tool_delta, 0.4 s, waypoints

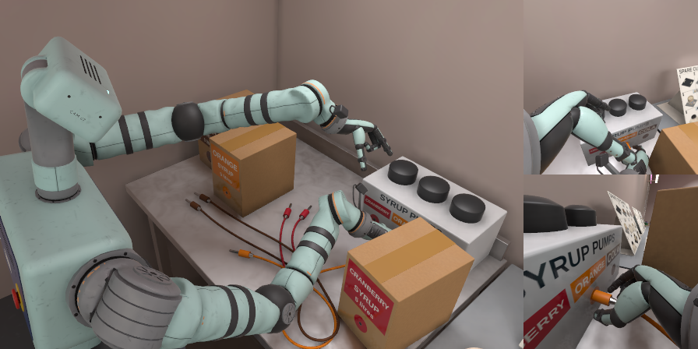R 335 777 765, 55 72 42, 65 -4 -76, 22, tips 13 15 104, 12 64 105, 5 36 60. L 254 546 793, 43 73 -53, -77 -1 -64, 54, tips 13 6 105, 13 -84 105, 5 -37 62. Base. Camera 828, 0 60 80, 100 0 0

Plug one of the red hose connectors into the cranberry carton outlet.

R498493468501499500497t500502500i500498500m500500501 L500499500500500500501t500500500i500500499m500500500 B500500500
